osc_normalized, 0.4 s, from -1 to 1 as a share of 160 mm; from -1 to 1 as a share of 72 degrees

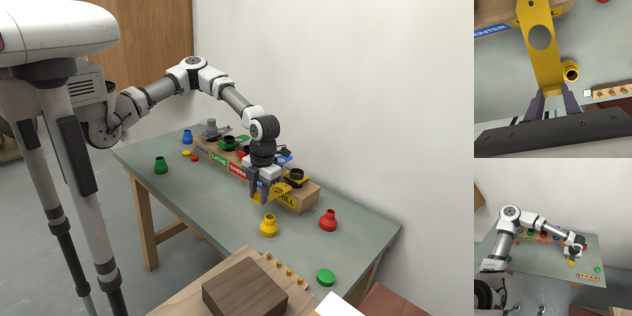R 512 -356 112, 0 0 -100, -11 -99 0, 33. Base. Camera -78 -742 640, 68 54 -49, 64 -77 3

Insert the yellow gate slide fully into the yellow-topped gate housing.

[0.069, -0.005, 0.008, 0.000, 0.000, 0.000, 0.62, 0.000, 0.000, 0.000]
